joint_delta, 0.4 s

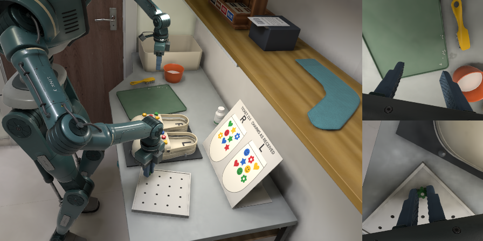R joints 44 42 -80 89 -125 69 -95, 405 -219 32, 0 0 -100, 56 83 -1, 15. L joints 79 69 -105 110 77 -68 44, 389 336 181, 0 1 -100, 0 100 1, 60. Torso joints 457. Base. Camera 453 -982 868, 5 79 -61, 99 2 10

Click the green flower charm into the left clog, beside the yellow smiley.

R518534557603519596745485 L500500500499500500500500
